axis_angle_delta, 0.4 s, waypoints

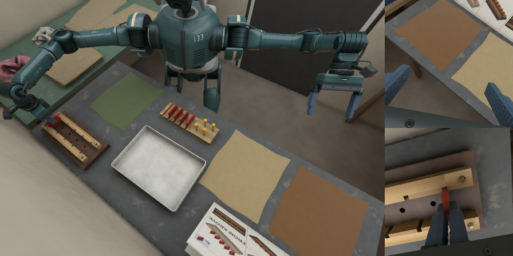R 443 -584 867, 0 0 -100, -48 -88 0, 5. L 422 520 1050, 67 0 -74, 0 -100 0, 110. Base. Camera 815 136 1576, -49 -9 -87, -12 99 -4

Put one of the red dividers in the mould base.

right position: 0.0 0.0 -0.8; gripper: 0.0
